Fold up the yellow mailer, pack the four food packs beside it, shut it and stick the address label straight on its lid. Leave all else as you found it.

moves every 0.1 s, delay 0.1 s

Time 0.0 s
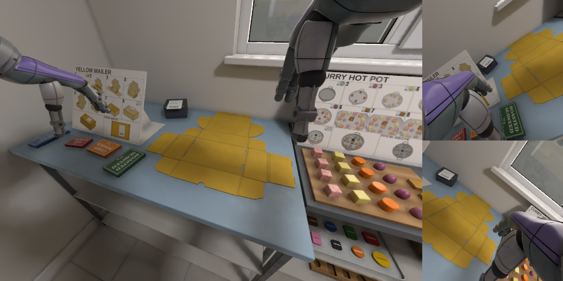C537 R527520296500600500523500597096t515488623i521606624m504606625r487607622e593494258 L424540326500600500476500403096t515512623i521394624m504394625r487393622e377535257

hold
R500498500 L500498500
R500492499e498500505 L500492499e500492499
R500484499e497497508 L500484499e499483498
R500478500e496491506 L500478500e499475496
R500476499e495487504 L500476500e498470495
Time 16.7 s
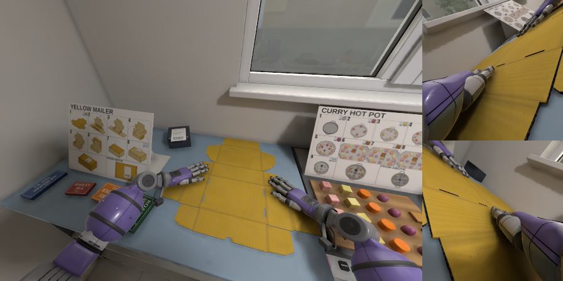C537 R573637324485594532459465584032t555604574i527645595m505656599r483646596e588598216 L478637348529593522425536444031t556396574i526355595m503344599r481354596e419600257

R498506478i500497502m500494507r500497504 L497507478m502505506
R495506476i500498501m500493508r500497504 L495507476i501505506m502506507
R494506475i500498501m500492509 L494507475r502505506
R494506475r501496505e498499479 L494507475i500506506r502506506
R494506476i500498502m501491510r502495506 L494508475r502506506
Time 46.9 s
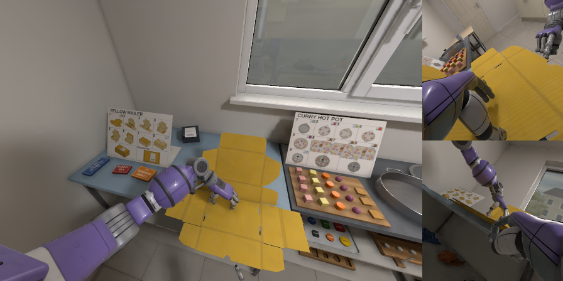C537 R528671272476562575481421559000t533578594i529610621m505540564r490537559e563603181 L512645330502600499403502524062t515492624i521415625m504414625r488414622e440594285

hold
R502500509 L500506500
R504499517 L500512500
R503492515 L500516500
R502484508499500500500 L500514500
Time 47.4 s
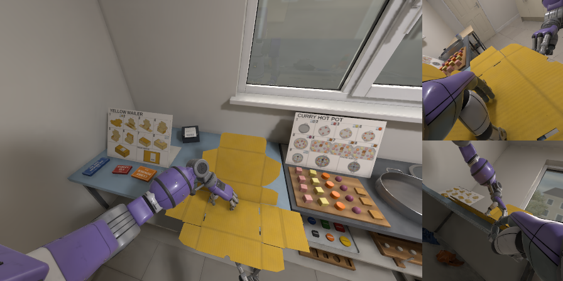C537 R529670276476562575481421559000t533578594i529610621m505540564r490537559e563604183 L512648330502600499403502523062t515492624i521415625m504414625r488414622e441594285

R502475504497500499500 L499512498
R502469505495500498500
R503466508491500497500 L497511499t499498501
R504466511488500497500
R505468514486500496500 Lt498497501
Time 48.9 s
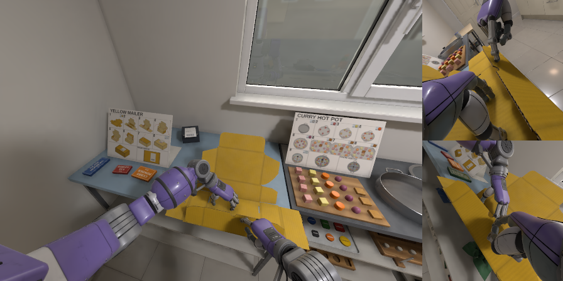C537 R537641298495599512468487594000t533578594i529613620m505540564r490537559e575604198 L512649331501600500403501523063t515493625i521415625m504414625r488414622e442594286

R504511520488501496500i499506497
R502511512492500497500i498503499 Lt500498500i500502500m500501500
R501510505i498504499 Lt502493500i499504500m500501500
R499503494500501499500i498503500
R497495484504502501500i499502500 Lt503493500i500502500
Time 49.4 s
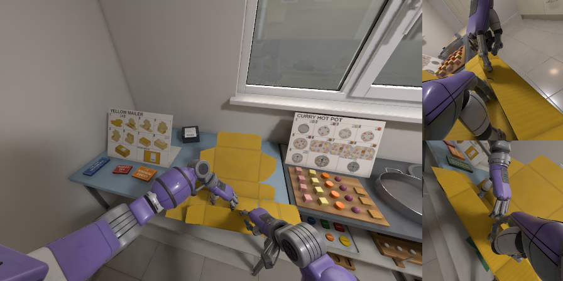C537 R538642303499600502467498595000t533578594i529614619m505540564r490537559e574607212 L512649331501600500403501523063t513494624i521417625m504416625r488414622e442594286

R495493477508501502500e498496463 Lt502495500i500501500
R494495473510500503500i501500500 Lt502496500i500499500m500499500
R493500471510500503500i501499501
R493505473509500503500i501498501 Lt502497500
R493510473508500503500i500497502
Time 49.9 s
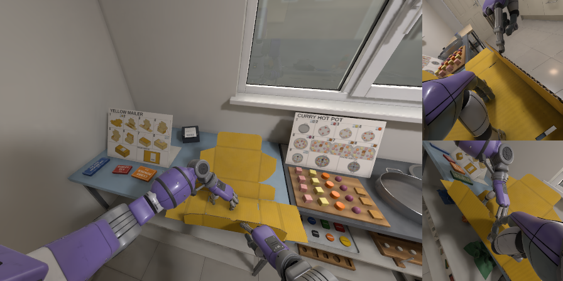C537 R535639289494598519469480593000t533578594i529615620m505540564r490537559e574603192 L512649331501600500403501524063t513494624i521416625m504416625r488414622e441594286

R494512475506500502500i500496501 Li500499500
R496508485503500501500
R499503496
Ri500499500
hold
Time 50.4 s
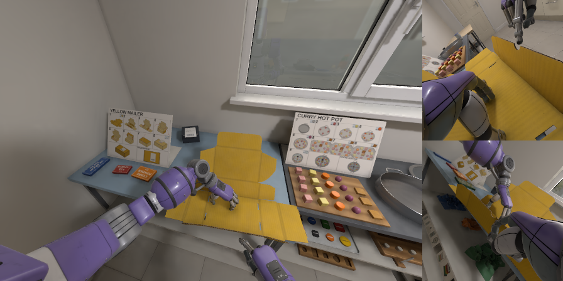C537 R533642281491596526470472591000t533578594i529610621m505540564r490537559e572597177 L512649331501600500403501524063t514494623i521416625m505415625r488414622e442594286

hold
hold
R500501502
R500502502
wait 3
R510507497500508501500
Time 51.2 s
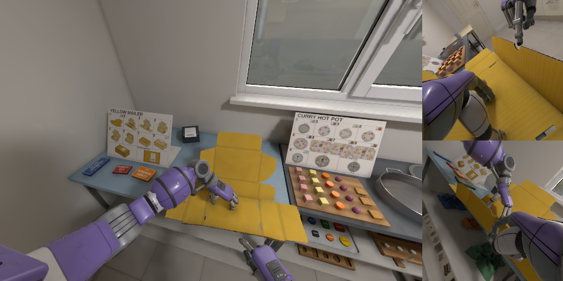C537 R533643281491596526470473591000t533578594i528610621m505540564r490537559e572598178 L512649331501600500403501524063t514494623i521416625m505415625r488414622e442594286

R521514492499516502500 Lt501498501
R525516490499518503500
R525515492501518503500
R526514494502519503500
R526512496502518503500
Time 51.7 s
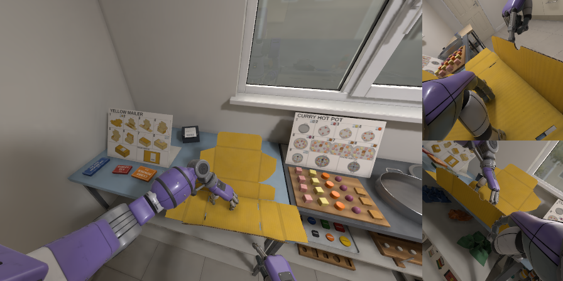C537 R543649277494596528494472596000t533578594i528610621m505540564r490537559e561596169 L512649331501600500403501524063t513494624i521417625m504416625r488414622e441594286

R527512498503518504500 Li500498500
R528512500505517505500
R524509505506511505500
R521506510507504506500
R517500516505498509500
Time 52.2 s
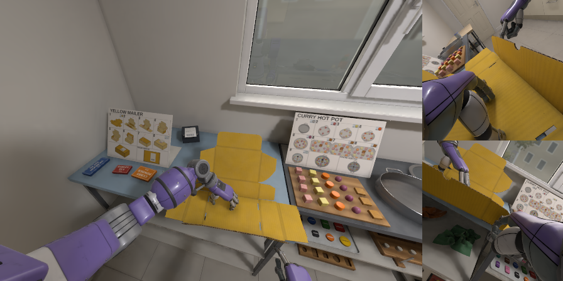C537 R557654277494593536525466591000t533578594i528610621m505540564r490537559e550596167 L512649331501600500403501523063t513494624i521416625m504416625r488414622e442594286

R512495520501493511500
R509490521495491511500
R506489520490491510500
R503487519486491509500
R501487517484492507500
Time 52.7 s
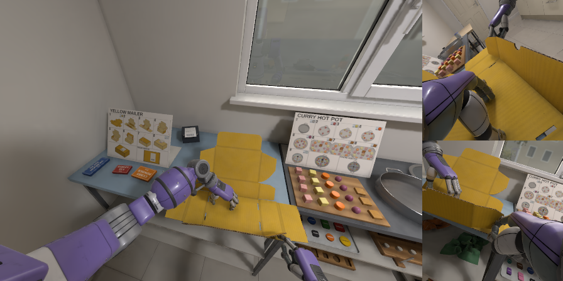C537 R562651286474591532521473594000t533578594i528608622m505540564r490537559e578594177 L512649331501600500403501523063t513494624i521416625m504416625r488414622e441594286

R499487517484491503500i501502500
R497488517485490500500
R496489517486489497500i501503499
R495489517486489496500
R494490516486488498500i501503499
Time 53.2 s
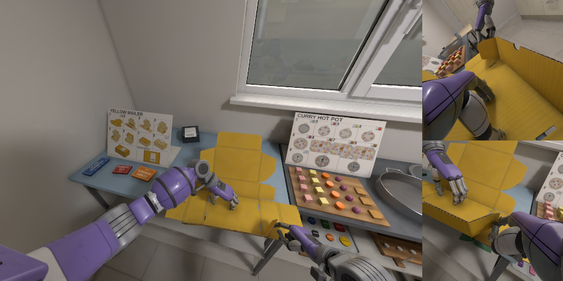C537 R561645294468595501505501600000t533578594i529609622m505540564r490537559e596591198 L512649331501600500403501523063t513494624i521416625m504416625r488414622e441594286

R493492514486488502500i501503499
R493494513486489505500
R493494513487488505500i501502499
R493496511491485504500
R492499509494483503500
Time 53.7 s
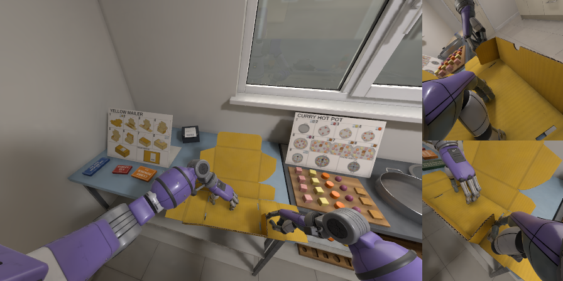C537 R558641299468590469483526595000t533578594i529611621m505540564r490537559e599591220 L512649331501600500403501523063t513494624i521416625m504416625r488414622e441594286

R491501507496482503500
R490503505496483504500i501500500
R487505502494484506500i500499500
R485507499493485507500
R486508496492485508500i500498500
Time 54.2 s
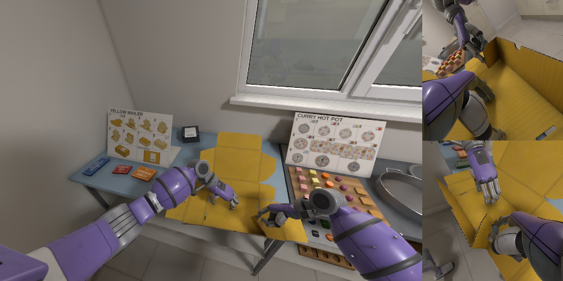C537 R553641301474584452452533582000t533578594i529612621m505540564r490537559e595591234 L512649331501600500403501523063t513494624i521416625m504416625r488414622e442594286

R490508495493487507500
R498502500499497501500
R506495504504509495500i500498501
R513492506507515493500i500498501
R516493505508515492500
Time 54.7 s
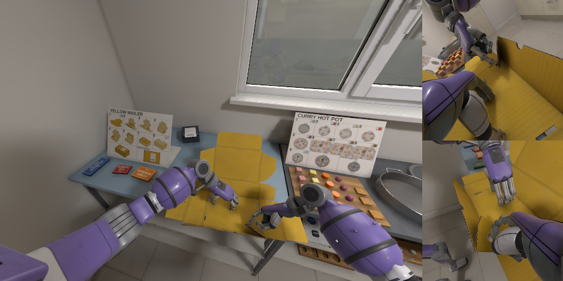C537 R550642300475580445443534574000t533578594i529610621m505540564r490537559e593591238 L512649331501600500403501524063t513494624i521416625m505416625r488414622e442594285

R514496501506516493500
R511499497505517495500i500501500
R510500495504517497500
R508500494504517498500
R507503492508515497500
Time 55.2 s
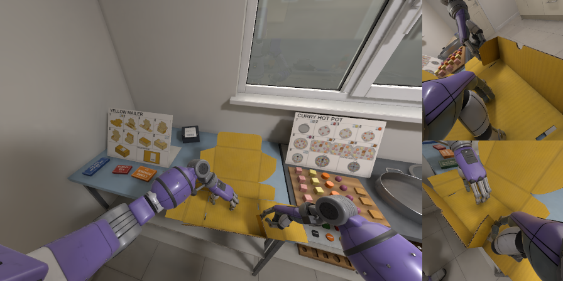C537 R557640301470588463472530591000t533578594i529609621m505540564r490537559e599590226 L512649331501600500403501524063t513494624i521416625m504416625r488414622e442594286

R507506489511513496500
R507507489513512496500
R506507490513511496500
R504504493508507497500
R501502498
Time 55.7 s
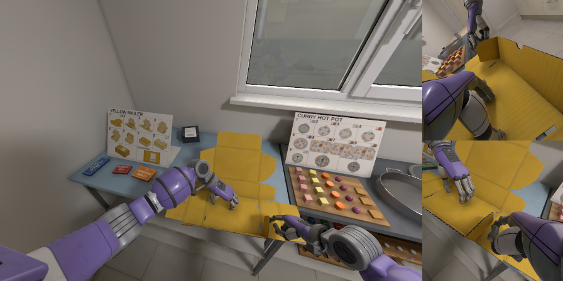C537 R560643296470595489498511599000t533578594i529610621m505540564r490537559e600590207 L512649331501600500403501524063t513494624i521416625m504416625r488414622e442594286

hold
hold
R510502513502493497500
R519503525505486494500
R521502529506483493500
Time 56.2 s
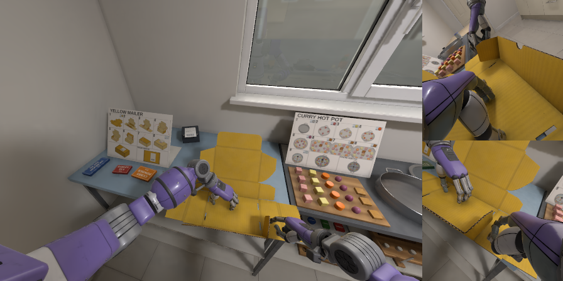C537 R562643298473596492496508600000t533578594i529610621m505540564r490537559e601589207 L512649331501600500403501523063t513494624i521416625m504416625r488414622e442594286

R519501526505483494500
R519500523505483494500
R519500522505483494500
R521499524505483494500
R523499526505483494500
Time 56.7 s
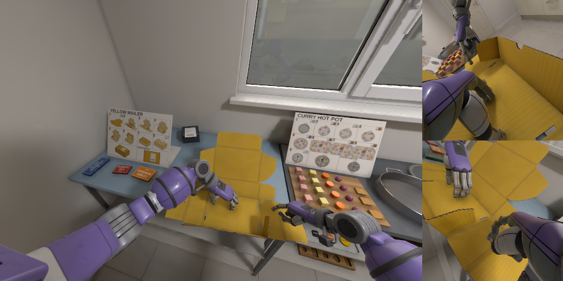C537 R573644311487599495465500594000t533578594i529610621m505540564r490537559e604585220 L512649331501600500403501524063t513494624i521416625m504416625r488414622e442594286

R528500530505484493500
R532502535506485493500
R533506539508488494500
R529510540509491494500
R513515533510490496500
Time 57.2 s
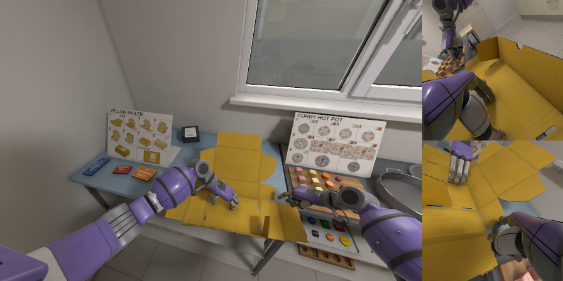C537 R589645329498600504440496580000t533578594i529610621m505540564r490537559e601584237 L512649331501600500403501524063t513494624i521416625m504416625r488414622e442594286

R495519525511488499500
R482519513510486500500
R477513504508487500500
R481508494505496501500
R488502487504506502500
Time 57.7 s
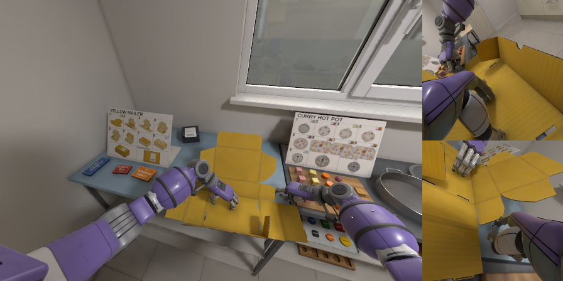C537 R588652340497598520425485565000t533578594i528609622m505540564r490537559e592586250 L512649331501600500403501524063t514494624i521416625m505416625r488414622e442594285

R490499479505508503500i503503499
R491495477505505504500i504503498
R494495481502500507500i504503498
R497496488498496511500
R497499492494493514500
